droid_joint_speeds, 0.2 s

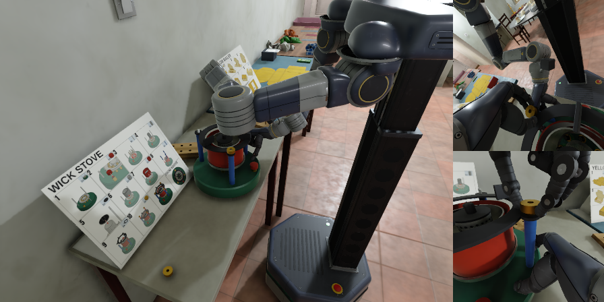R joints 59 22 -134 106 -37 -84 133, 378 -11 71, 44 42 -80, 75 -66 6, 76, tips 16 1 125, 23 92 126, 6 92 125, -10 41 66, -21 39 59. L joints 17 82 -92 80 120 -80 -83, 380 -17 210, -1 0 -100, 78 63 -1, 21, tips 15 -29 124, 24 -65 125, 6 -64 125, -10 -42 58, -22 -42 52. Torso joints 632. Base. Camera 265 828 700, 18 -78 -59, -98 -20 -4

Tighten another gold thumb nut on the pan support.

[0.00, 0.00, 0.00, 0.02, 0.00, -0.01, -0.01, 0.23, 0.000, 0.000, 0.000, 0.000, 0.000, 0.000, 0.000, 0.000, 0.000, 0.000, 0.000, 0.000, 0.000, 0.000, 0.000, -0.73, 0.08, 0.00, -0.71, 0.01, -1.11, -1.58, 0.94, 0.000, 0.000, 0.000, 0.000, 0.000, 0.000, 0.000, 0.000, 0.000, 0.000, 0.000, 0.000, 0.000, 0.000, 0.000, -0.005, 0.000, 0.000, 0.00]
